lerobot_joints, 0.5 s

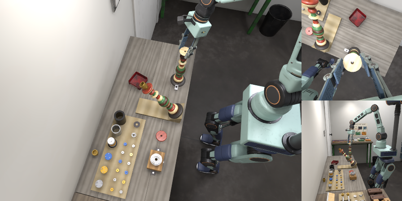R joints 63 15 33 113 4 50 -70, 422 -195 286, 16 13 -98, 60 -80 0, 52. Torso joints 403. Base. Camera 443 466 1077, 9 -42 -91, -97 -23 1
{"j1.pos": 62.5, "j2.pos": 15.1, "j3.pos": 33.0, "j4.pos": 113.4, "j5.pos": 3.9, "j6.pos": 49.5, "j7.pos": -70.3, "grip.pos": 37, "t1.pos": 402.7, "forward.pos": 0.0, "left.pos": 0.0, "turn_left.pos": 0.0}

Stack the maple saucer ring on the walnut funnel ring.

{"j1.pos": 62.3, "j2.pos": 15.9, "j3.pos": 32.8, "j4.pos": 114.0, "j5.pos": 3.5, "j6.pos": 48.3, "j7.pos": -70.1, "grip.pos": 30, "t1.pos": 402.7, "forward.pos": 0.0, "left.pos": -0.1, "turn_left.pos": 0.0}
